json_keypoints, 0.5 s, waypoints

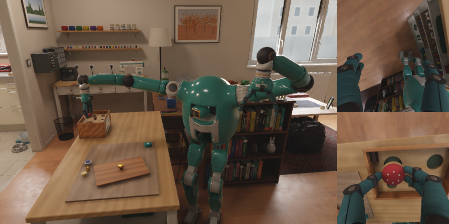R 395 -726 147, 2 0 -100, -87 -49 -2, 45, tips 0 -31 145, 12 30 146, -12 31 146. L 425 325 335, 0 0 -100, 0 -100 0, 126, tips 0 75 145, 12 -74 147, -12 -74 147. Base. Camera 1417 350 662, -85 -40 -34, -42 91 -1
{"right": {"points": [392.9, -726.1, 267.1, 423.1, -709.9, 147.7, 366.5, -741.5, 146.6], "thumb": [0.0, -31.3, 145.3], "index": [11.5, 30.3, 146.5], "middle": [-11.5, 30.9, 146.3]}, "left": {"points": [425.0, 324.7, 454.9, 424.9, 251.5, 335.0, 424.9, 397.6, 334.7], "thumb": [0.0, 75.1, 145.4], "index": [11.5, -74.1, 146.5], "middle": [-11.5, -74.1, 146.5]}, "base": [0.0, 0.0, 0.000]}

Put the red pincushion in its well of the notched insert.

{"right": {"points": [395.7, -724.9, 242.1, 418.4, -713.0, 122.3, 376.6, -740.1, 122.0], "thumb": [0.0, -20.8, 142.3], "index": [11.5, 21.4, 144.6], "middle": [-11.5, 22.0, 144.4]}}
